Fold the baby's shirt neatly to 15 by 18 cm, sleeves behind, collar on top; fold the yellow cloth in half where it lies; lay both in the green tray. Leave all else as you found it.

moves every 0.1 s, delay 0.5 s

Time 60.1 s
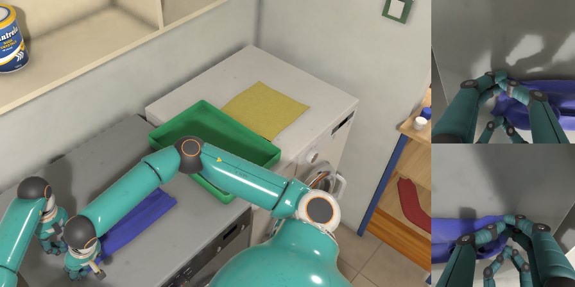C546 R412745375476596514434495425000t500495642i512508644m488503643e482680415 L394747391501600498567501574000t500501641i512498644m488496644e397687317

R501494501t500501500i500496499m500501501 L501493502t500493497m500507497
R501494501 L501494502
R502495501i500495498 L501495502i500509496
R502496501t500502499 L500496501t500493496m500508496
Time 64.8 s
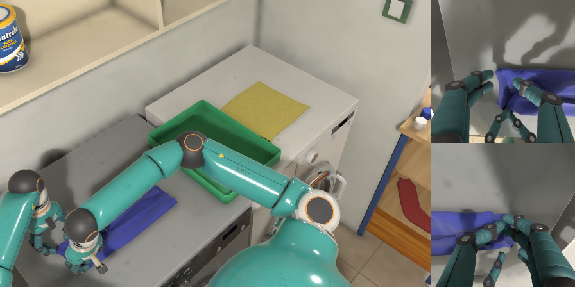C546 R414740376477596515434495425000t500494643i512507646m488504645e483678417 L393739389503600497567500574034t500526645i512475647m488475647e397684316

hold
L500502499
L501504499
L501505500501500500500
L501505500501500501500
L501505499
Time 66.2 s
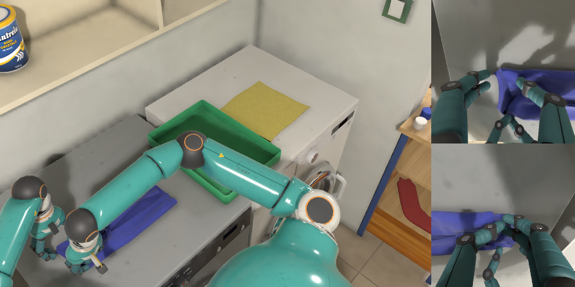C546 R414740376477596515434495425000t500494643i512507646m488504645e483678417 L394743388502600499567500574043t500531645i512470647m488470647e396685314

hold
hold
hold
hold
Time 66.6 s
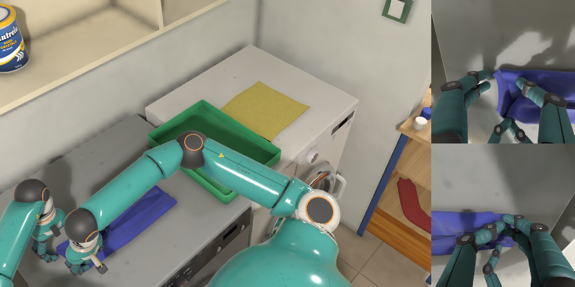C546 R414740376477596515434495425000t500494643i512507646m488504645e483678417 L394745388501600500567500574043t500531645i512470647m488470647e396686313

L500501500
L500503500
L500504500500500501500
L500504500
L500504500500500500500
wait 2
Lt500501501
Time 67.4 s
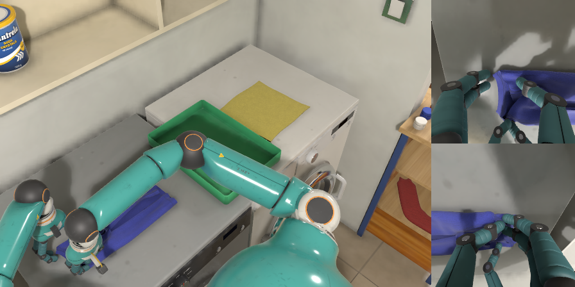C546 R414740376477596515434495425000t500494643i512507646m488504645e483678417 L394745388501600500567500574043t500531645i512470647m488470647e396687313

hold
hold
Lt500500501i500501500m500501500
L501504500t500494499i500505499m500505499
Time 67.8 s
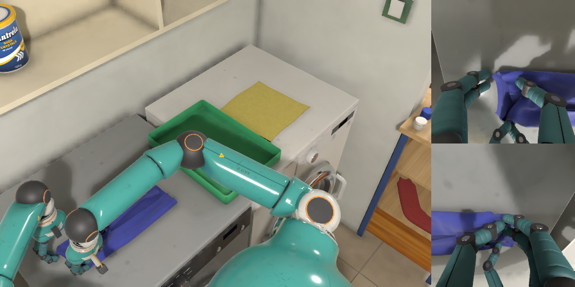C546 R414740376477596515434495425000t500494643i512507646m488504645e483678417 L394746389500600500567499574043t500530645i512470647m488470647e396687313

L502504501t500496500i500505500m500505500
Lt500494499i500505499m500505499
L501503501t500500501i500501500m500501500
L501503501t500497500i500502500m500503500
L501504501t500490497i500508498m500509498
L501504501t500482494i500515496m500515496
L501503501t500481493i500516495m500515495
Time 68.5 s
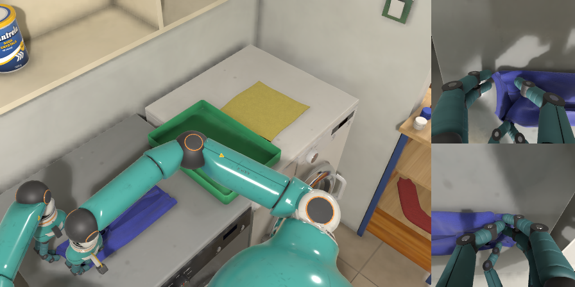C546 R414740376477596515434495425000t500494643i512507646m488504645e483678417 L395746389501600501567499574036t500527645i512474646m488474646e396687314

L501502501t500486495i500513496m500512496
L501502502t500491497i500509498m500509498
L502502502t500493499i500508499m500507499
L502503502t500492498m500507498
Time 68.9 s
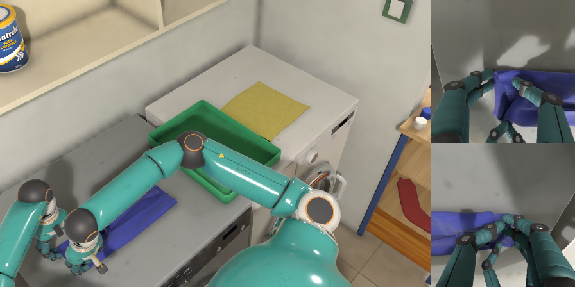C546 R414740376477596515434495425000t500494643i512507646m488504645e483678417 L396746390501600501567499574028t500523644i512477646m488478646e396687314

L502503502t500491497i500509497m500508497
L502503503i500510497m500509497
L503504503t500491496
L503504503m500510497
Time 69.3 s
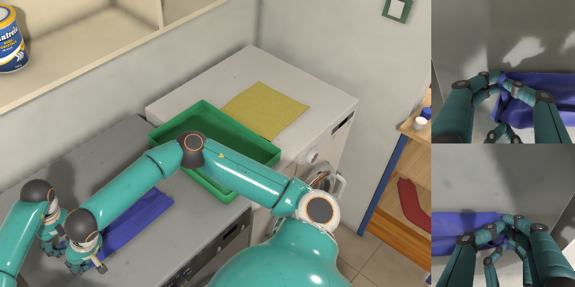C546 R414740376477596515434495425000t500494643i512507646m488504645e483678417 L396747390500600500567500574000t500507639i512490642m488491642e396687315

L503503503t500490495i500511496
hold
L502504502m500510496
L502503502i500511496
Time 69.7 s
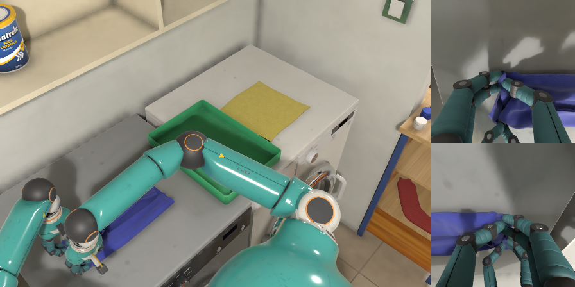C546 R414740376477596515434495425000t500494643i512507646m488504645e483678417 L397747391500600500567500574000t500506640i512490644m488491643e396687316

L502503502
Lt500489495
hold
hold
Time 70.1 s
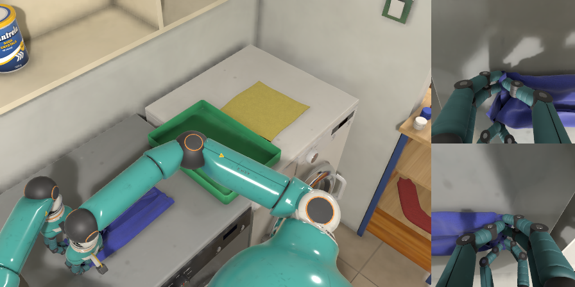C546 R414740376477596515434495425000t500494643i512507646m488504645e483678417 L398747392500600500567500574000t500506641i512491644m488492644e396687317

hold
L500501500i500512496m500511496
R500499500 L500499501
R501498501 L500496501499500500500i500512495
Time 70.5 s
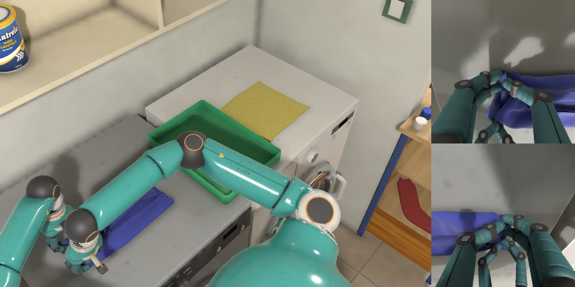C546 R414740376477596515434495425000t500494643i512507646m488504645e483678417 L398746393500600500567500574000t500506641i512491644m488492644e397687318

R502497502499500501500 L501494501t500487494i500512495m500511495
R502496502 L501492502499500501500
R503496502 L501491503498500501500
R504495502499500501500 L501490503i500512495m500511495
R504494503 L502489503498500500500m500512495
R504493504498500501500 L503489504497500501500
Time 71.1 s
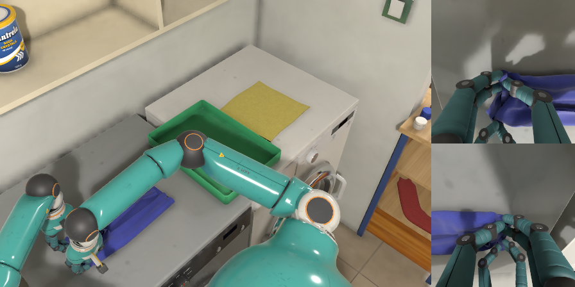C546 R414740376477596515434495425000t500494643i512507646m488504645e483678417 L398746393500600499567500574000t500507642i512492645m488493645e397687318

R505493504498500502500 L504489504496500503500t500487493i500513494
R507493505498500503500 L504489505496500503500t500486493
R507491506497499502500 L505488506497500503500
R507490507497499502500 L505489507497500503500
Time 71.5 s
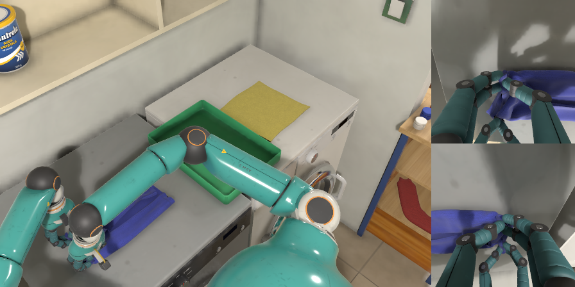C546 R415737377475596513434493425000t500494643i512507646m488504645e485676419 L399741394499600497567503574000t500506642i512492645m488493645e398685320

R507490507498500502500 L506490508497500503500
R507491507498500502500e511493511 L507490507497500502500
R507491507498499502500 L507490507497500502500
R507491507498499502500 L506491507497500502500e509491513
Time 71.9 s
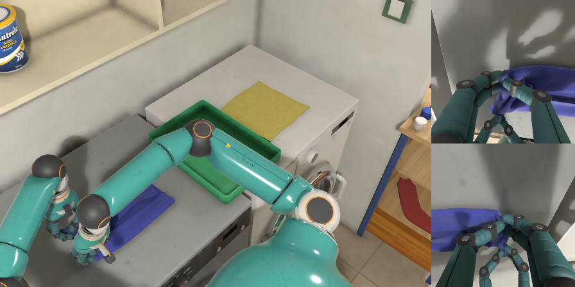C546 R418734379472595510434488425000t500494643i512507646m488504645e488675424 L400736396496600491567509574000t500506642i512492645m488493645e400683326

R507491507498500501500 L506492506497500502500e509489510
R506492506498500501500 L505493506498500502500e508491509
R505494505 L504495505498500501500e507493507
R503497503 L503497503e505494504
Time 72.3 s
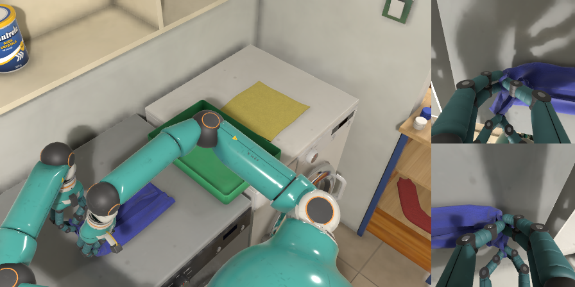C546 R421730382469595506435484425000t500494643i512507646m488504645e492673429 L403731399492599487566515573000t500506642i512492645m488493645e403680331

R501499501500500500500 Le502497501
hold
hold
hold
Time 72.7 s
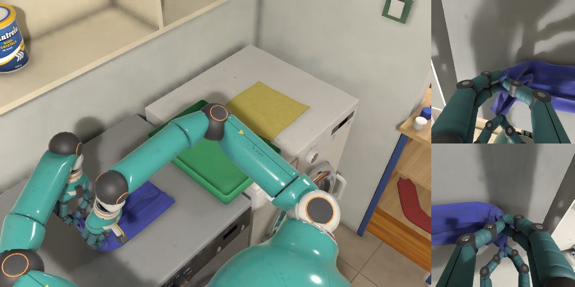C546 R424726385466594503436480426000t500494643i512507646m488504645e497671434 L405728402489598483566520573000t500506642i512492645m488493645e406676336

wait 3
B500497500
B500491500
B500485500
B500480500
B500475499
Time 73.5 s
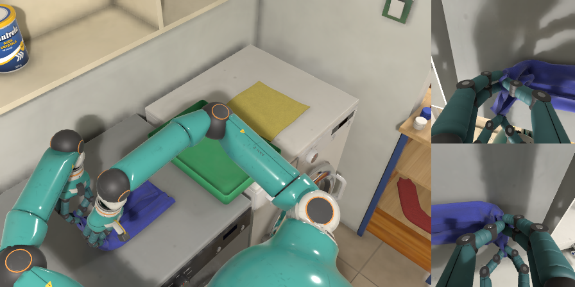C546 R424725386466594503436480426000t500494643i512507646m488504645e498671435 L406727402489598482566520573000t500506642i512492645m488493645e408675338

B501471499
B501468500
B500466500
B500465499
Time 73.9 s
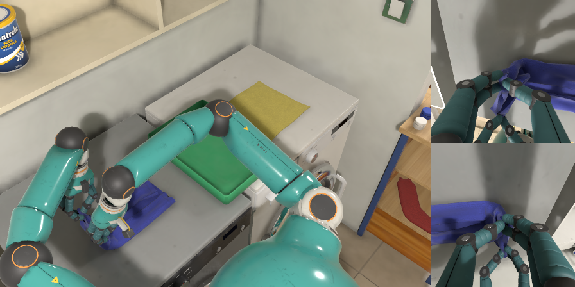C546 R427725389466594504436480426000t500494643i512507646m488504645e500671438 L409728405489598482566520573000t500506642i512492645m488493645e410675340

B500466499
B501467500
B501470500
B500473500
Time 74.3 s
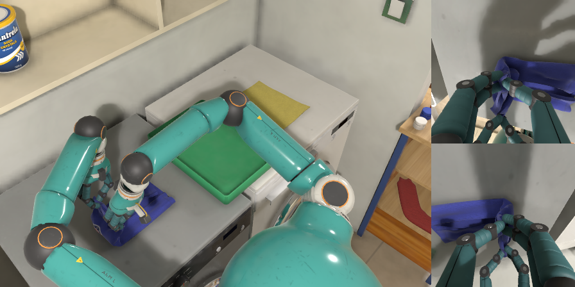C546 R436725399466594503436480426000t500494643i512507646m488504645e509671447 L418728416489598482566520572000t500506642i512492645m488493645e418675350

B500478499
B500483499
B500488500
B500494500
